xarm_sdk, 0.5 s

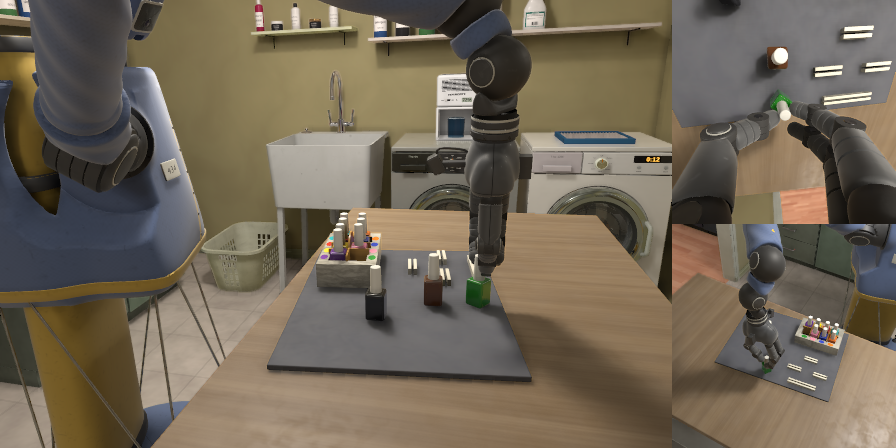R 732 -500 85, 4 13 -99, 29 95 13, 10, tips 0 -17 176, 15 16 178, -15 16 177. Base. Camera 506 -1176 348, 1 96 -29, 100 -2 -3
arm.set_servo_cartesian([732.4, -499.8, 85.3, 172.3, 0.0, 163.1])
arm.set_gripper_position(58)
arm.move_thumb(0.0, -16.9, 175.8)
arm.move_index(15.2, 16.2, 177.6)
arm.move_middle(-15.2, 15.7, 177.5)
base.move(0.0, 0.0, 0.0)

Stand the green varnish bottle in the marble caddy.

arm.set_servo_cartesian([731.7, -499.0, 98.6, 172.3, -0.1, 162.8])
arm.set_gripper_position(0)
arm.move_thumb(0.0, -12.7, 174.3)
arm.move_index(15.2, 12.0, 176.1)
arm.move_middle(-15.2, 11.9, 176.7)
base.move(0.0, -0.1, 0.0)
